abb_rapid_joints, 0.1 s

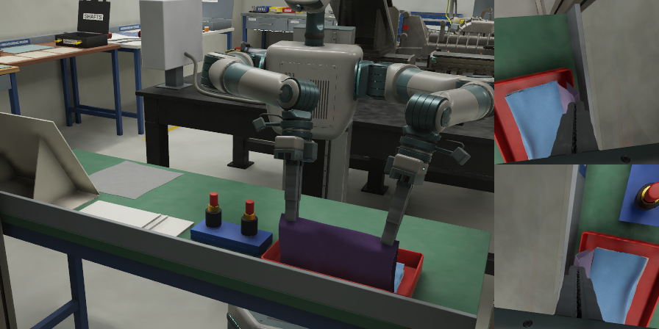R joints 100 -7 -97 50 -92 75 -25, 797 128 147, 35 7 -93, -93 13 -34, 3. L joints 98 39 -93 64 -84 73 -75, 827 333 144, 32 -17 -93, 93 -14 34, 2. Torso joints 622. Base. Camera 1837 370 645, -89 -30 -34, -32 95 1
T_ROB_R: MoveAbsJ [100.0,-7.1,-97.5,49.6,-92.0,74.8,-25.0], vmax, fine, tool0;
T_ROB_R: g_MoveTo 2.5;
T_ROB_L: MoveAbsJ [97.6,39.1,-92.9,63.5,-84.4,73.2,-75.3], vmax, fine, tool0;
T_ROB_L: g_MoveTo 2.5;
Set_torso [621.6];
Set_base [0.0,0.0,0.0];

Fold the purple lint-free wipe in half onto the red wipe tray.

T_ROB_R: MoveAbsJ [100.0,-6.5,-98.0,51.9,-92.7,74.4,-23.2], vmax, fine, tool0;
T_ROB_R: g_MoveTo 3.2;
T_ROB_L: MoveAbsJ [97.3,40.3,-92.9,65.9,-84.8,72.3,-74.2], vmax, fine, tool0;
T_ROB_L: g_MoveTo 3.3;
